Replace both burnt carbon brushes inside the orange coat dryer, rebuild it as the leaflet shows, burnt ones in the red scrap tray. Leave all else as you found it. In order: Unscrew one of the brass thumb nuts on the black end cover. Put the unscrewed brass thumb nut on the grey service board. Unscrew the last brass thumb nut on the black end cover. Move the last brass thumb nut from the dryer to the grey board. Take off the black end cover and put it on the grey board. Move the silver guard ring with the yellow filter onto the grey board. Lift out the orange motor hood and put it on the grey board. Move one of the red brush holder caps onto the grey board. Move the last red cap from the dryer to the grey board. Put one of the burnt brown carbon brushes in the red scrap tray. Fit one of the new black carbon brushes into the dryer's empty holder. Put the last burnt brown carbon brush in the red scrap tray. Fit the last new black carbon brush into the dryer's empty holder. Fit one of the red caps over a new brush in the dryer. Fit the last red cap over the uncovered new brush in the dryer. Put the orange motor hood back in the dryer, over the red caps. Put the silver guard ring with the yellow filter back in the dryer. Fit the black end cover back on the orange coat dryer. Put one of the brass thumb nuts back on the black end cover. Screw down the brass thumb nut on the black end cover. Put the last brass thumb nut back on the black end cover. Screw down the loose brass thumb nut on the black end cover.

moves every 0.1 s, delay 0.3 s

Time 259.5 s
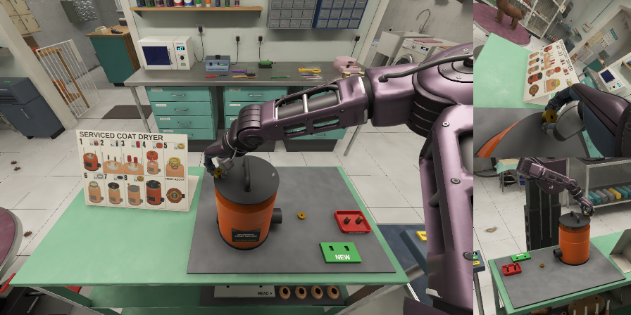C541 R487592340501600499430501572019t511524604i520554605m506556605r492535547l482535543e563524304

R500500500501562500500t501513496e446483502
R500500499500562500500i498494498e439480497
R500500499500563499500e431477489
R501500499500562499500m499493498e435485488
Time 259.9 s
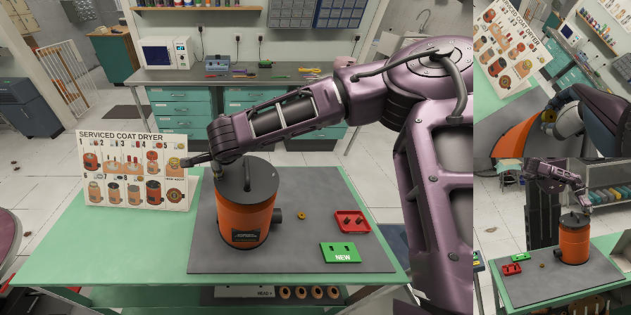C541 R487593340500600499497501600019t512523604i521554605m506556605r491536547l482535542e549521306

R501500498501562499500t500505499i500497499m500497499e440494487
R501500498501557500500t500499500i501501500m500501500e444498485
R501500498500520500500t500497500i501503500m500503500e478497492
R500499498500476500500t500496500i500505500m500505500e520498504
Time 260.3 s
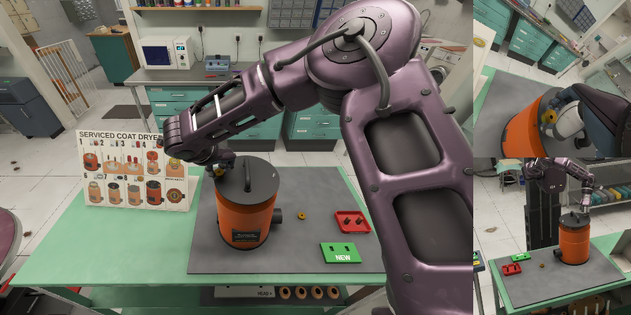C542 R488593340500600500579500561021t513522604i521554605m506556605r491536547l482535542e525515302

R501499498500446500500t500494500i499508500m500507500r500500502l500499501
R501499499500438501500t500496500i499506500m500504500r500498505l500498504
R499499498499438501500r500499503l500499503e561508510
R498499498499438500500r500499505l501499505
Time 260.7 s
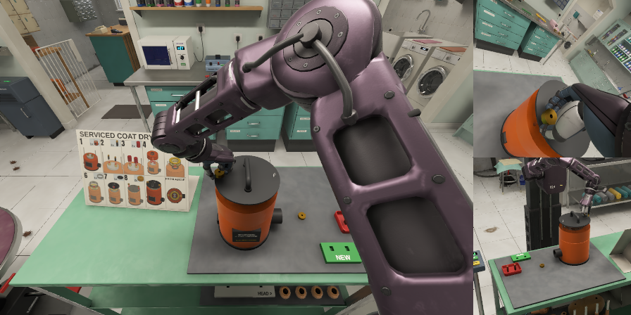C542 R487593340501600500557500582032t512517604i521561605m506563605r491536548l482534543e526513302

R499500499500438500500r500499504
R500500499500438501500i500499500r500499504l501499503
R499499498500443501500
R499499499500450501500l500500501e530508496
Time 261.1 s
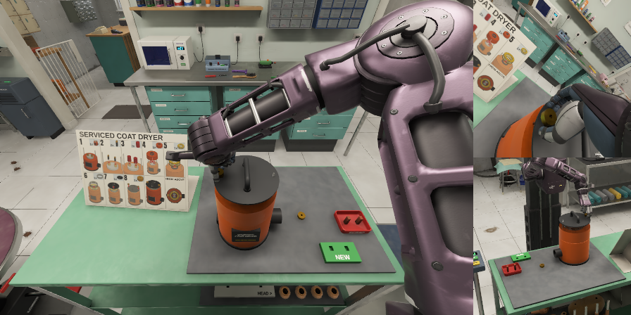C542 R487593340501600499489501599035t512516604i520563605m505563605r492534553l482533548e548517304

R498500499500455501500e522512499
R497499500500457501500e524529505
R498499501500459501500e525550511
R500499501500457501500t500504500i500495500m500495500e519561513
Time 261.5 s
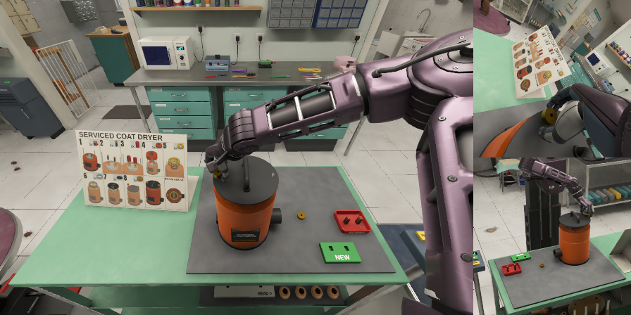C541 R487593340502600499426502568034t512516604i520562605m505563605r492534555l482533550e561521303

R501500500500451500500e504561514
R500500499500445500500t500504500i500495500m500495500
R498500499500441500500t500504500i500495500m500495500
R497500498500445501500i499500500
